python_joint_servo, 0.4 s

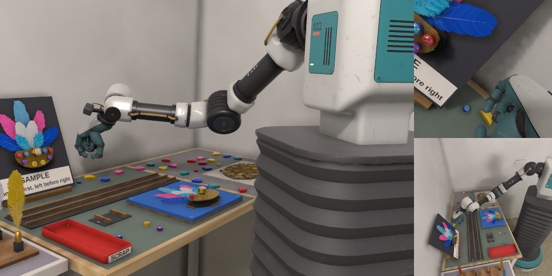R joints 19 43 71 18 -64 39, 481 -616 85, 0 1 -100, 68 -73 -1, 9, tips 17 30 106, 18 64 108, 6 44 74, -10 40 66, -21 39 59. Torso joints 388. Base. Camera 499 686 391, -29 -94 -18, -96 28 4
arm.servo_j([0.338, 0.749, 1.245, 0.322, -1.121, 0.674])
arm.gripper.move(0.009)
arm.move_thumb(0.017, 0.030, 0.106)
arm.move_index(0.018, 0.064, 0.108)
arm.move_middle(0.006, 0.044, 0.074)
arm.move_ring(-0.010, 0.040, 0.066)
arm.move_little(-0.021, 0.039, 0.059)
torso.move(0.388)
base.move(0.000, 0.000, 0.000)

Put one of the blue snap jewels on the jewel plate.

arm.servo_j([0.605, 0.682, 0.891, 0.256, -1.011, 0.502])
arm.gripper.move(0.010)
arm.move_thumb(0.017, 0.029, 0.106)
arm.move_index(0.017, 0.064, 0.108)
arm.move_little(-0.021, 0.039, 0.060)
